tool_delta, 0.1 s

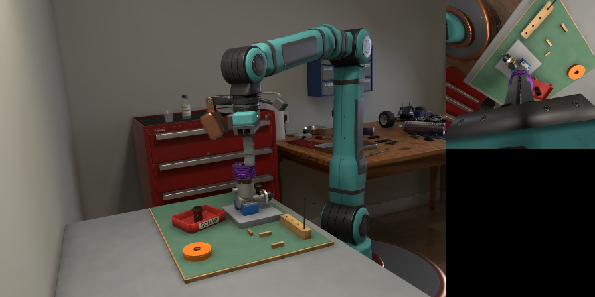R 48 216 881, 0 100 0, -23 0 -97, 5. Camera 372, -2 20 98, 100 8 0

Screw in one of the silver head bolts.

R499500499500500580495
